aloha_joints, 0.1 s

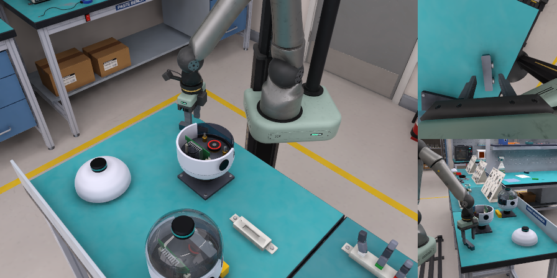R joints 47 8 -26 135 6 38 -140, 143 -318 51, 0 0 -100, -89 46 0, 50. Torso joints 432. Base. Camera 1065 -337 799, -74 6 -67, 8 100 0
[0.829, 0.134, -0.454, 2.358, 0.098, 0.667, -2.443, 0.45, 0.432, 0.000, 0.000, 0.000]

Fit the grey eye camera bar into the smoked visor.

[0.833, 0.150, -0.450, 2.363, 0.110, 0.649, -2.455, 0.45, 0.432, 0.000, 0.000, 0.000]
